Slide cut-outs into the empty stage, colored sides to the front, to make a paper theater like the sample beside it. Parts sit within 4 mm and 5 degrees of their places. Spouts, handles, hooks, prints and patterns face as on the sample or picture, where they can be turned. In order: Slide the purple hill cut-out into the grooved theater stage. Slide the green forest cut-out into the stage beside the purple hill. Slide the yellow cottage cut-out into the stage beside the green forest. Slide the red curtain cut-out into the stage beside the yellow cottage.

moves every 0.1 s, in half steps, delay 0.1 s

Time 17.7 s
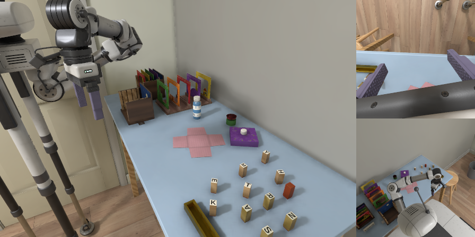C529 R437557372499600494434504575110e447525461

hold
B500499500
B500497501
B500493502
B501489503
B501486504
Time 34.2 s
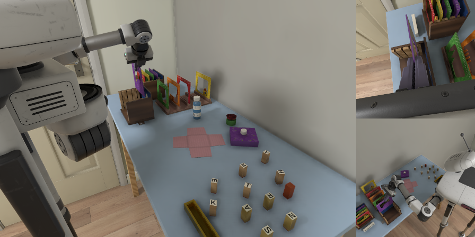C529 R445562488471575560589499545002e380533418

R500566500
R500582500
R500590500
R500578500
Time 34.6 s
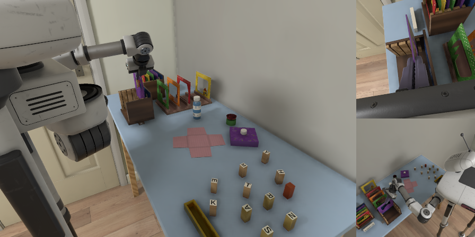C529 R445573488471575560589499545002e379537419

R500560500
R500536500
R500520500
R500508500
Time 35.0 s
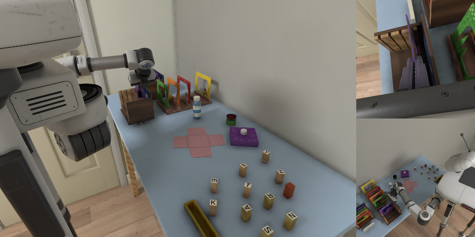C529 R445586488471575560590499545002e378543420

R500504500
hold
hold
R500500500500500500510
R500500500500500500508
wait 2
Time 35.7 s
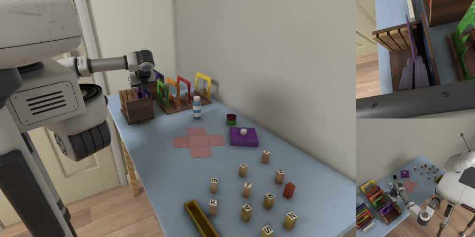C529 R445587488471575560590499545002e378544420

hold
hold
hold
hold
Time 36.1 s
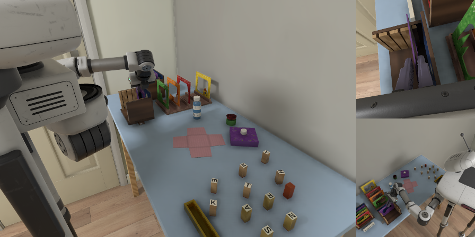C529 R445587488471575560590499545010e378544420

R500474500
R502448501
R519428506499500502500
R541430515497500501518
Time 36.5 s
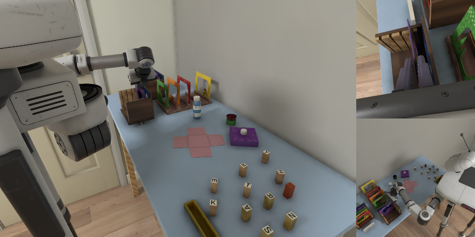C529 R446582488471575560589499545010e379541419

R572450526493500501500
R588478533490500502500
R596500534490500504500
R595510533492500503500
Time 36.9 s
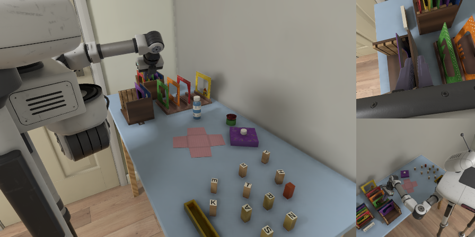C529 R460572493470577556589503545020e396535430

R577510528493500501500
R558508522
R530504511
R512502503500500500500
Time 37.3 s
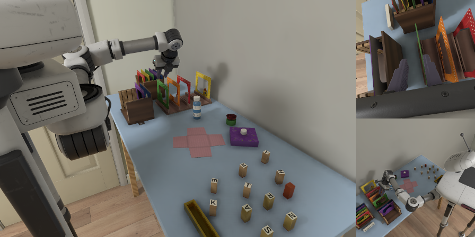C529 R473574498469579552589506545028e408535435

R500500500
hold
hold
R495522507
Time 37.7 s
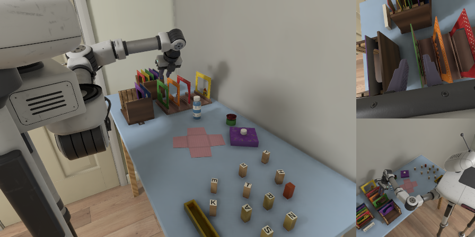C529 R475574498468579552589506545028e410536436

R490546513
R488562512
R492558508
R494544504
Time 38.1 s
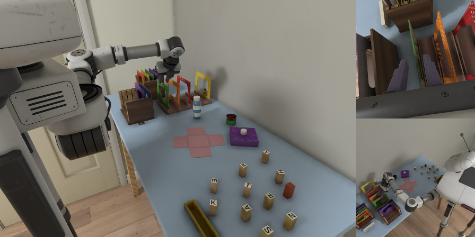C529 R473583500468579552589506545028e408539436

R497532503
R499518502
hold
hold
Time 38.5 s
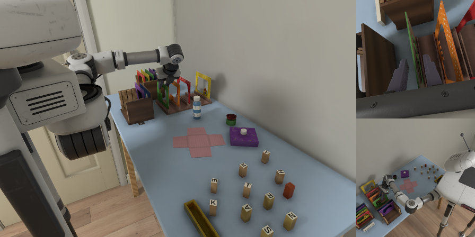C529 R473588501468579552589506545028e407542437

R500500500500500500472
hold
hold
hold
hold
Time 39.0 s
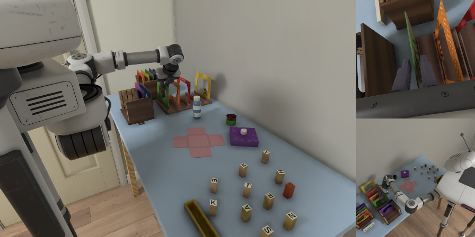C529 R473588501468579552589506545011e407543437

hold
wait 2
R502470501
R500438500
R492406494
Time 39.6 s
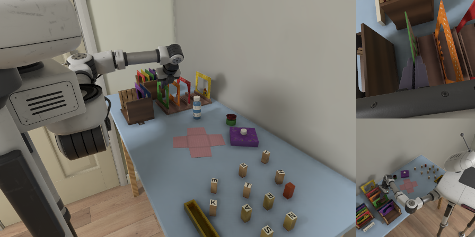C529 R473587501468579552589506545002e408542437

R479396489501500498500
R466390483
R455394479502500496500
R444404472503500497500
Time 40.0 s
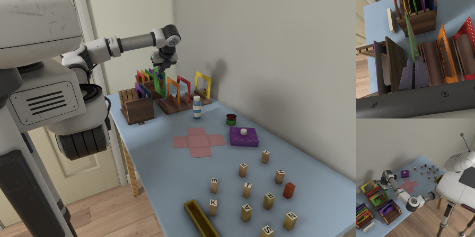C529 R469567499469580552589505545002e405532433

R433416468504500495500e440472457
R417440459e426490454
R406466454502500496500e414504447
R406506454
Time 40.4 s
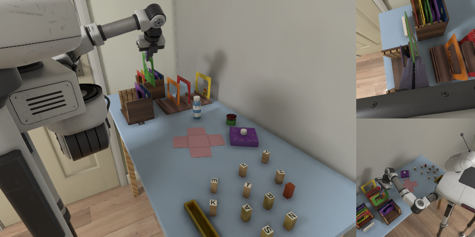C529 R456550493472579554590501544002e393526424

R417534461
R447554476
R476554490
R496536498
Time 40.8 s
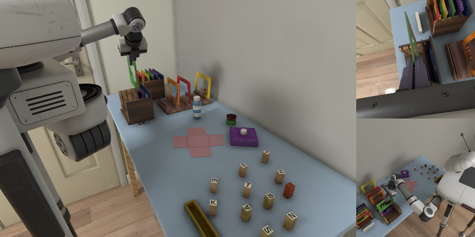C529 R440556485473579555590500544002e377533414

R501514498
hold
R500500500
hold
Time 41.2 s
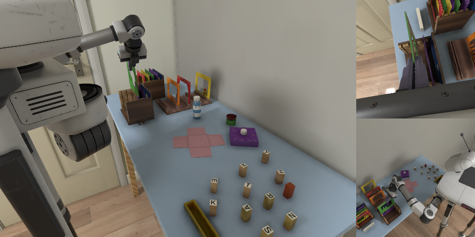C529 R440559484473579555590500544002e377533414

hold
R499502502501500498500
R499506502
R499514502
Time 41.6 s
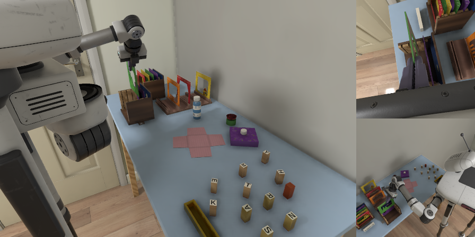C529 R440559485473579555590500544002e377534414

R500520500
R500526500
R500534500
R500554500
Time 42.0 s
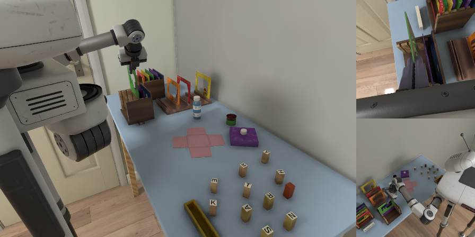C529 R440563485473579555590499544002e376535415

R499576502
R500588500
R500586500
R500570500
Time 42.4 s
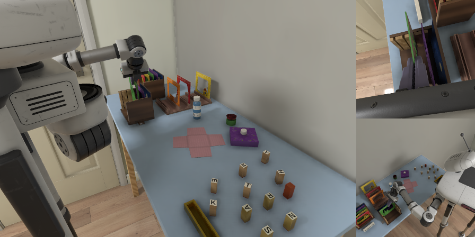C529 R440580485473579555590500544002e374544415

R500548500
R500526500
R498514499
R500506500
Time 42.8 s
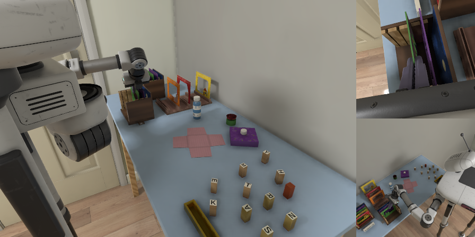C529 R440587485473579555590500544002e373547416

hold
hold
R500500500
hold
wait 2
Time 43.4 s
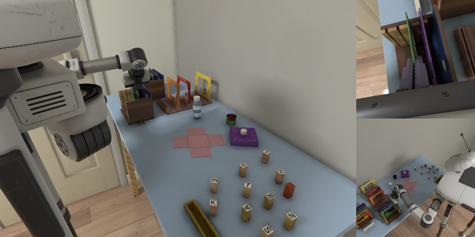C529 R440587485473579555590499544002e373547416

R500500500500500500510
R500500500500500500508
hold
hold
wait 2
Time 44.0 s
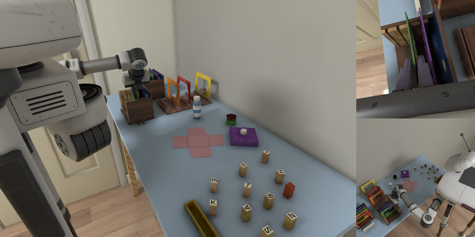C529 R440587485473579555590500544010e373547416

hold
hold
R500474500
R503446503
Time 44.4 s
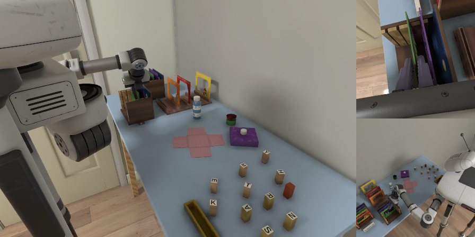C529 R440587485473579555590499544010e373547416

R523424512
R549426523500502500531
R579448535
R597474543503500499500
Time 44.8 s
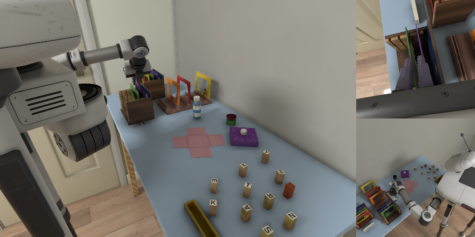C529 R444574487474579555590499544010e378540418

R606494547504498500500
R605500548506500500500
R605502548506500500500
R605502548507500499500
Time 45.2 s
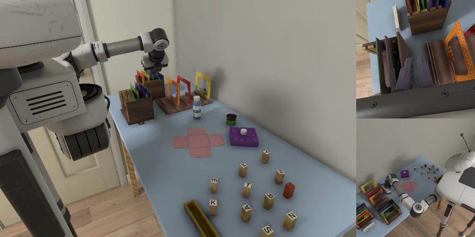C529 R464571496473578556590499544010e396537430

R605504548
R605504548504500500500
R605504548506500500500
R605504548507502499500
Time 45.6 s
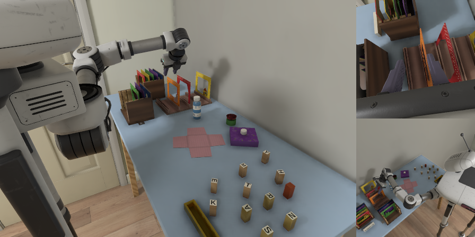C529 R487572507473576559589497545041e423537439

R605504548507502499500
R605504548
R605504548504500500500
R602504547504500500500
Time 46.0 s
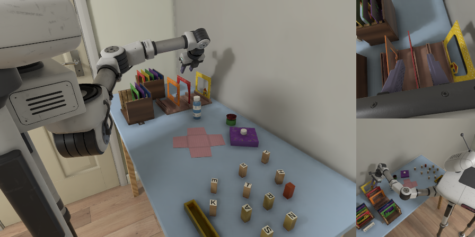C529 R506573515473575561589496544041e440539441

R585504540
R563504531504502500500
R534502518
hold
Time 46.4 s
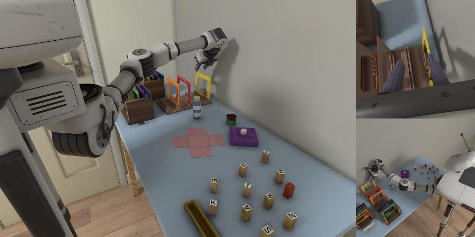C529 R524573523473573563589495544041e465542437

hold
hold
hold
R502524510
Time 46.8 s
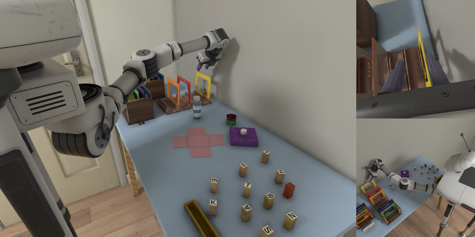C529 R524573524473573563590494544041e465542437

R502546516
R504562517
R501558513
R501546509
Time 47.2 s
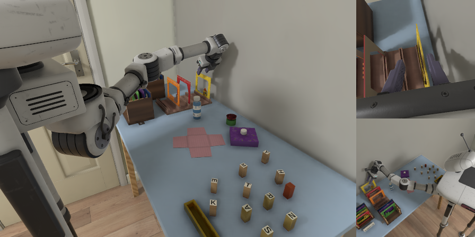C529 R525581526473573563590494544041e466546438

R498534504
R499518502
hold
hold
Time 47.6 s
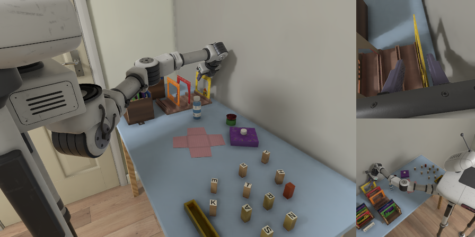C529 R525588527473573563590494544041e466549438

R500498500498500499460
hold
hold
hold
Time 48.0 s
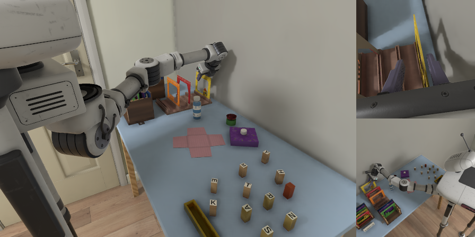C529 R525588527474573563590494544041e467549438

hold
hold
hold
hold
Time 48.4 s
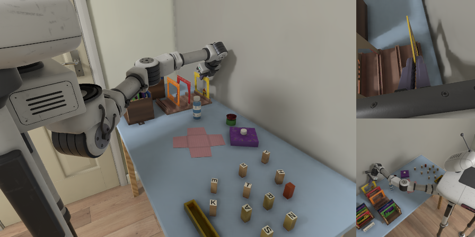C529 R525588527474573563590494544002e467549438

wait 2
R498470499
R495438496
R482406490
R468396484
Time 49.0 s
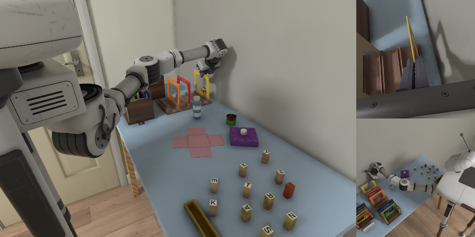C529 R525582527474573563590494544002e467547438

R455392479499500502500
R446396473
R436406467
R426416465499498502500
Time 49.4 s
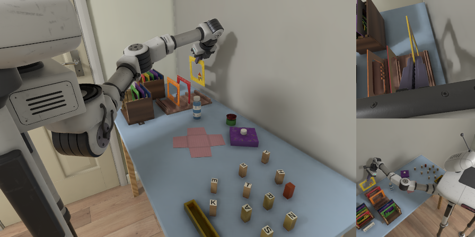C529 R515559522473573563590495544002e454533437

R413438459
R403460453498498504500e389474497
R393484449
R392496448
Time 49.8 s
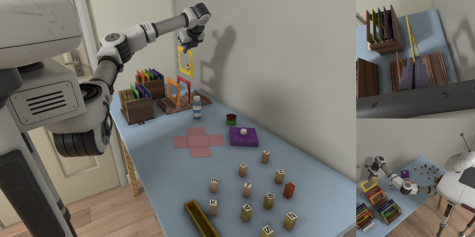C529 R500548515472573563590496544002e439527437

R390502447497500503500
R390502447
R390502447
R390504447497498501500
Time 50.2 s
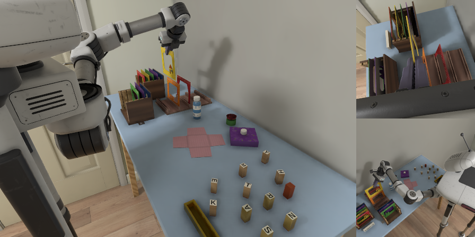C529 R476547503471573562590498544002e409525431

R390504447
R392502448497500501500
R392502448497500501500
R392504448e406522439
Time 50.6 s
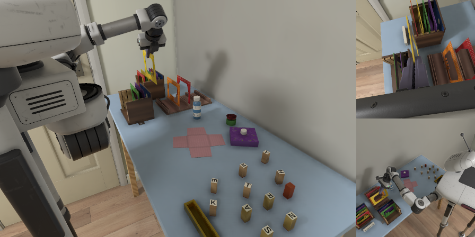C529 R457547494471573562590498544002e393526424

R399522451499498502500
R411538458
R442552473
R473554487
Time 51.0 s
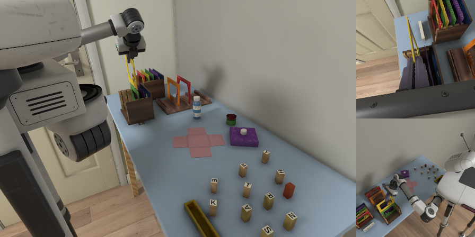C529 R435552483470573562590499544002e373533410

R494538498
hold
R500502500
hold
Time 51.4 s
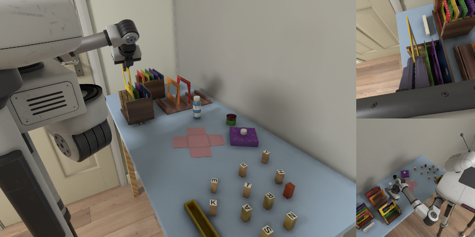C529 R434558482470573561590500545002e371535409

hold
R500502500
R500506500498502499500
R500512500
R500518500
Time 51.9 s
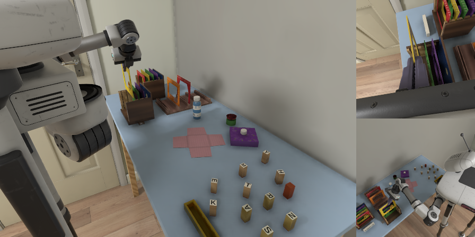C529 R434559482470573561590500544002e371535409

R500526500e500494496
R500534500e498482488
R500554500e497494492
R500574500500500500500
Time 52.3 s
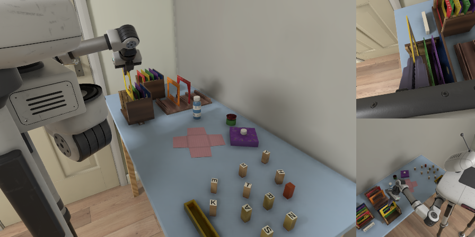C529 R434565482470573561590500544002e370534408

R499588502
R499586502
R500570500
R500548500
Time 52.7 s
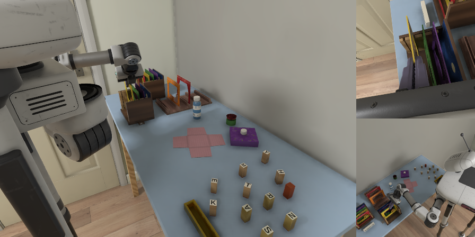C529 R434579482470573561590500544002e369540409

R500528500
R500516500
hold
hold
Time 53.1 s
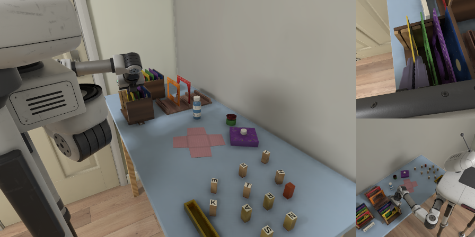C529 R434586482470573561590500544002e369543410

R500500500
hold
hold
hold
R500500500500500500510
R500500500500500500508
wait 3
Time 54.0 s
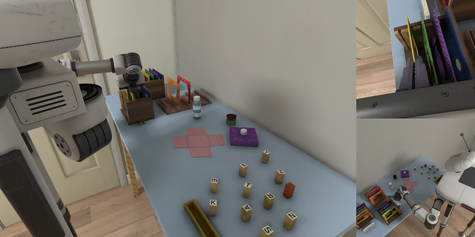C529 R434586482470573561590500544002e369543410

hold
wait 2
R502470501
R506442502
R530422512
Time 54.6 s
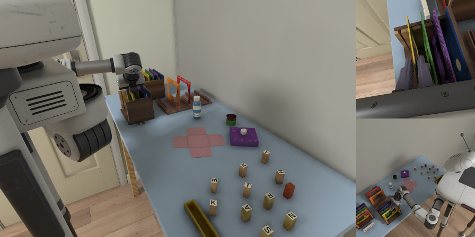C529 R434583482470573561590500544010e369540409

R559430525497500501518
R588452539
R603480545497500501500
R610498548497500501500
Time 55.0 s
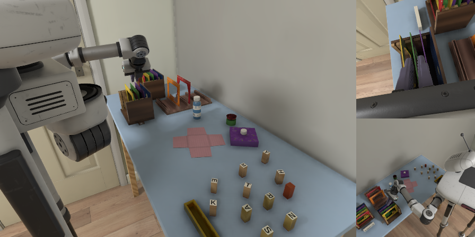C529 R444571487470574560590501544010e378535417

R612504549497500501500
R612506549497500501500
R610506548497500501500
R610506548497500503500
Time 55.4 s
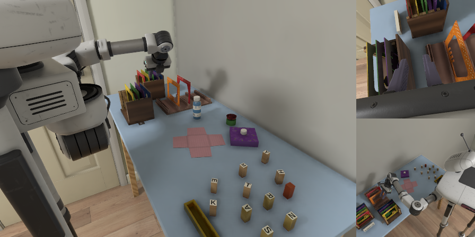C529 R468572498469575558590503544028e405534433

R610506548
R610506548497500501500
R606508547
R590506540
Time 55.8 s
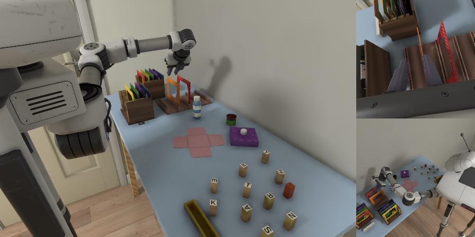C529 R488573506467576556589505545028e424535439

R567506530500502500500
R538502518
hold
hold
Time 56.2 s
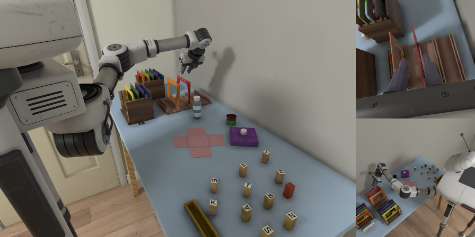C529 R502574512467577555589506544028e441537440

R497500501
hold
hold
R495524507
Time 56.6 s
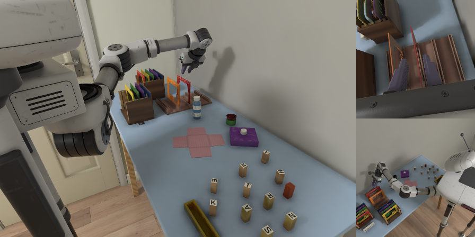C529 R502574512468576556590506544028e440537440

R491546511
R491562511
R492556508
R494546504
